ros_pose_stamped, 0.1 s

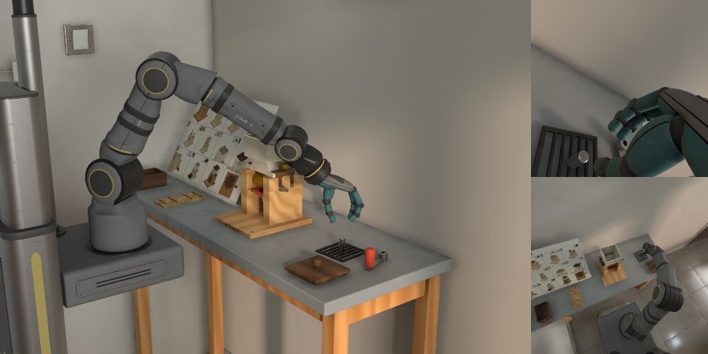R 475 -297 88, 7 -2 -100, 90 -43 8, 30, tips 12 18 105, 20 60 105, 5 61 105. Base. Camera -492 -1412 610, 54 79 -28, 83 -56 -1
pose: {position: {x: 0.4754, y: -0.2967, z: 0.0876}, orientation: {x: 0.846, y: 0.531, z: 0.025, w: 0.029}}
gripper: {position: 0.0297}
thumb: {thumb_x: 0.0125, thumb_y: 0.0182, thumb_z: 0.1046}
index: {index_x: 0.0201, index_y: 0.0605, index_z: 0.1053}
middle: {middle_x: 0.0054, middle_y: 0.0605, middle_z: 0.1050}
base: {forward: 0.0000, left: 0.0000, turn_left: 0.000}

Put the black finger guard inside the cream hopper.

pose: {position: {x: 0.4752, y: -0.2965, z: 0.0728}, orientation: {x: 0.834, y: 0.550, z: 0.019, w: 0.032}}
thumb: {thumb_x: 0.0126, thumb_y: 0.0180, thumb_z: 0.1046}
index: {index_x: 0.0202, index_y: 0.0603, index_z: 0.1053}
middle: {middle_x: 0.0054, middle_y: 0.0604, middle_z: 0.1049}
base: {forward: 0.0001, left: -0.0001, turn_left: 0.000}
